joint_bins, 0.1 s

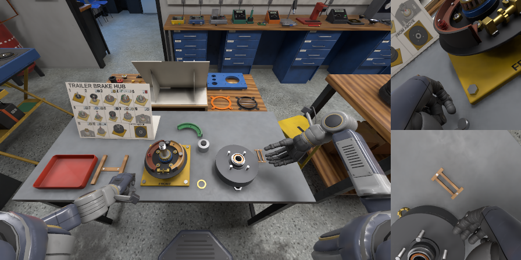R joints 76 57 -72 85 82 -100 90, 430 -300 151, -5 90 -43, 8 -43 -90, 64, tips 15 8 124, 21 86 126, 4 86 125, -12 86 122, -28 89 109. L joints 99 69 -142 120 2 -42 69, 328 274 16, 0 0 -100, -100 0 0, 12, tips 17 -28 106, 18 -65 108, 6 -44 72, -10 -41 63, -22 -40 56. Torso joints 671. Base. Head 0 50. Camera 109 0 678, 64 0 -77, 0 -100 0

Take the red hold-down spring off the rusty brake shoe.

128 128 128 128 128 128 128 170 128 128 128 128 128 128 128 128 128 128 128 128 128 128 128 128 130 129 131 130 127 128 31 128 128 128 128 128 128 128 128 128 128 128 128 128 128 128 128 128 128 128 128 128
